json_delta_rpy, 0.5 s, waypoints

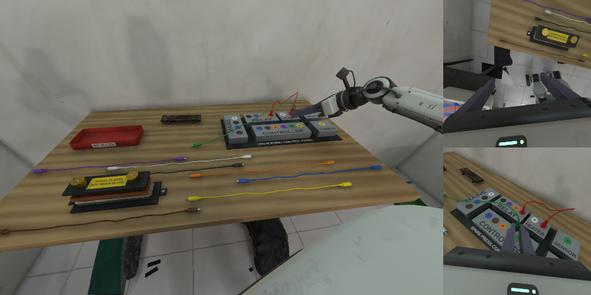R 511 -595 108, 77 13 -62, 17 -99 1, 12. L 410 326 287, 0 0 -100, 0 -100 0, 128. Base. Head -29 42. Camera 144 -40 439, 66 -36 -66, -48 -88 0

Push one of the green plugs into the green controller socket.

{"right": {"position": {"x": -2.8, "y": -15.9, "z": -29.0}, "rotation": {"roll": 1.2, "pitch": -1.4, "yaw": -1.4}, "grip": 0.00}, "left": {"position": {"x": 0.1, "y": 0.0, "z": -0.1}}, "base": {"forward": 0.1, "left": 0.0, "turn_left": 0.0}}
